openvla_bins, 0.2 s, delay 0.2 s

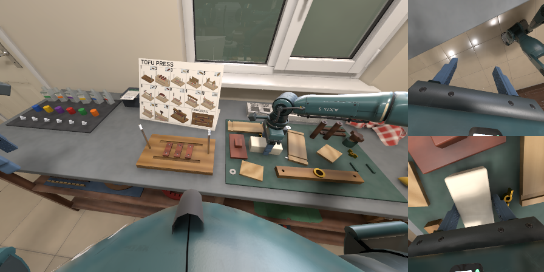R 262 42 589, 0 69 72, 16 -71 69, 67. L -452 48 315, 0 70 71, 73 49 -48, 76. Base. Camera 481, 0 -69 -72

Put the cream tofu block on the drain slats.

128 128 128 128 128 128 141 128 128 128 128 128 128 175 128 128 128
